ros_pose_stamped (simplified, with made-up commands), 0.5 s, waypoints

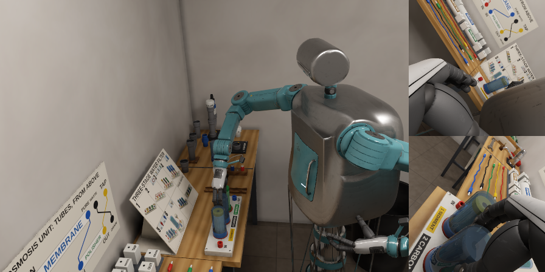R 407 -166 139, -1 0 -100, 51 86 0, 51, tips 15 13 124, 25 78 125, 7 79 125. L 63 203 218, 24 -97 3, -91 -22 34, 96, tips 15 12 123, 21 -106 124, 4 -106 125. Base. Camera 587 1044 1017, -10 -90 -42, -98 15 -9
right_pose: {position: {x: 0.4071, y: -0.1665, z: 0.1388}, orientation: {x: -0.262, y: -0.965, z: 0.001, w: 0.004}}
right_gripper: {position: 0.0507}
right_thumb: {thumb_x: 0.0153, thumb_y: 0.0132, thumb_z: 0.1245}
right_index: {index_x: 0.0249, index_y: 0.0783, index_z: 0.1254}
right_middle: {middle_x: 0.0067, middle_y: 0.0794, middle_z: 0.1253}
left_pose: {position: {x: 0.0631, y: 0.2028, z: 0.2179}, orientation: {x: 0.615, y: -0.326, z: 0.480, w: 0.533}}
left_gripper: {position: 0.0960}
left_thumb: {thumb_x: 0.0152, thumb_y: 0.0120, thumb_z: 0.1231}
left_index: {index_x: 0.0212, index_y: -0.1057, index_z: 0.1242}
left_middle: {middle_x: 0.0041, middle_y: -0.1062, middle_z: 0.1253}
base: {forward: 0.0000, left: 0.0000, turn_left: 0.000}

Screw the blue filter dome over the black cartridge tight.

right_pose: {position: {x: 0.4076, y: -0.1676, z: 0.1391}, orientation: {x: -0.425, y: -0.905, z: 0.001, w: 0.004}}
right_gripper: {position: 0.0364}
right_thumb: {thumb_x: 0.0162, thumb_y: 0.0362, thumb_z: 0.1207}
right_index: {index_x: 0.0231, index_y: 0.0651, index_z: 0.1234}
right_middle: {middle_x: 0.0062, middle_y: 0.0661, middle_z: 0.1224}
left_pose: {position: {x: 0.0629, y: 0.2029, z: 0.2179}, orientation: {x: 0.615, y: -0.326, z: 0.480, w: 0.533}}
left_thumb: {thumb_x: 0.0151, thumb_y: 0.0119, thumb_z: 0.1231}
base: {forward: 0.0000, left: -0.0007, turn_left: 0.000}
